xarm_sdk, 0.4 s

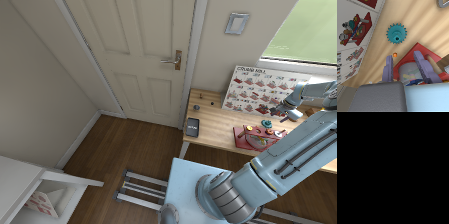R 538 -333 105, 0 0 -100, -72 -69 0, 42. Base. Camera 12 201 661, 58 14 -80, 23 -97 0
arm.set_servo_cartesian([537.6, -333.1, 105.4, -180.0, -0.1, -46.1])
arm.set_gripper_position(497)
base.move(0.0, 0.0, 0.0)

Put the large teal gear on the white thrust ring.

arm.set_servo_cartesian([554.9, -344.5, 70.6, -180.0, -0.1, -44.6])
base.move(0.1, 0.0, 0.0)
